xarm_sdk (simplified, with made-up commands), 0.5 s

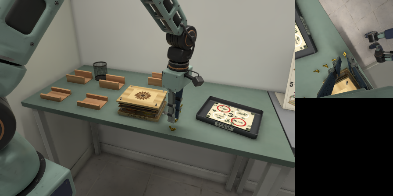R 487 -206 67, 0 0 -100, -98 19 0, 23. Base. Camera -83 -357 478, 79 36 -51, 42 -91 1
arm.set_servo_cartesian([486.6, -205.6, 66.5, -179.9, -0.1, -100.8])
arm.set_gripper_position(141)
base.move(0.0, 0.0, 0.0)

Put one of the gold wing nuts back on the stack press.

arm.set_servo_cartesian([482.2, -205.6, 30.9, -179.9, -0.1, -103.7])
base.move(0.4, 0.1, 0.0)
